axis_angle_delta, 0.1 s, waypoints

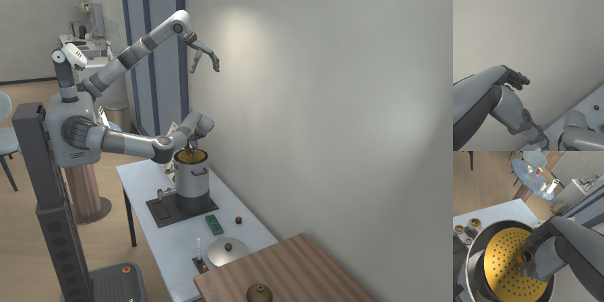R 570 35 330, 1 1 -100, -40 91 0, 21, tips 17 26 123, 25 64 125, 6 62 124, -14 43 57. L 632 -24 779, 0 0 -100, -100 0 0, 96, tips 17 13 122, 29 -106 123, 6 -107 125, -18 -107 121. Base. Camera 174 -1391 1115, 34 82 -46, 93 -38 2

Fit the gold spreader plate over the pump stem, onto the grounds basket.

right position: 0.0 0.0 -1.4; rotation: 0.72 -0.68 0.15 0.2; gripper: 0.5; thumb: 0.2 1.1 -0.2; index: -0.1 -0.7 -0.2; middle: 0.0 -0.2 -0.1; ring: 0.0 0.0 0.0
left position: 0.0 0.0 0.0
base: 0.0 0.0 0.0
